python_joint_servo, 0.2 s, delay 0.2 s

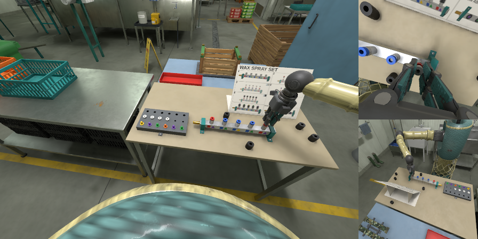R joints 106 68 71 113 94 83 -137, 666 -385 89, 0 1 -100, 0 -100 -1, 17. Torso joints 641. Base. Camera 128 11 618, 66 10 -74, 15 -99 0
arm.servo_j([1.853, 1.181, 1.232, 1.964, 1.646, 1.449, -2.383])
arm.gripper.move(0.017)
torso.move(0.641)
base.move(0.000, 0.000, 0.000)

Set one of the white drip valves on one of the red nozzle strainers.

arm.servo_j([1.844, 1.181, 1.224, 1.964, 1.636, 1.435, -2.382])
arm.gripper.move(0.009)
